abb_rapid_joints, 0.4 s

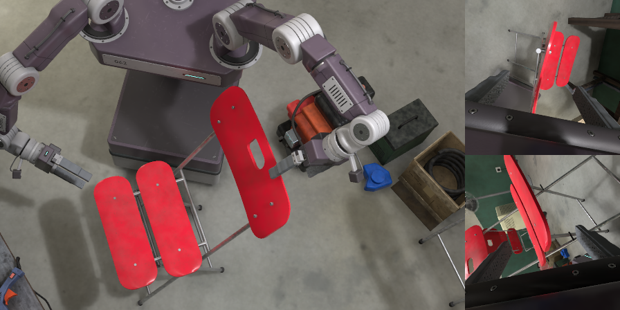R joints 37 100 61 62 78 -73, 427 -184 452, 23 91 -34, -9 -33 -94, 110. L joints 45 38 61 27 95 -22, 425 389 824, 16 -47 -87, 38 -78 50, 110. Torso joints 386. Camera 1014 255 2289, -38 -1 -92, -18 98 6
T_ROB_R: MoveAbsJ [37.4,100.4,61.1,61.9,78.2,-72.5], vmax, fine, tool0;
T_ROB_R: g_MoveTo 110.0;
T_ROB_L: MoveAbsJ [45.4,38.3,60.7,26.8,94.9,-21.5], vmax, fine, tool0;
T_ROB_L: g_MoveTo 110.0;
Set_torso [386.2];

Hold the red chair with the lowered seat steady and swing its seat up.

T_ROB_R: MoveAbsJ [36.5,100.6,61.5,62.8,77.7,-72.9], vmax, fine, tool0;
T_ROB_R: g_MoveTo 100.0;
T_ROB_L: MoveAbsJ [44.8,38.0,63.1,26.9,92.7,-21.9], vmax, fine, tool0;
T_ROB_L: g_MoveTo 100.0;
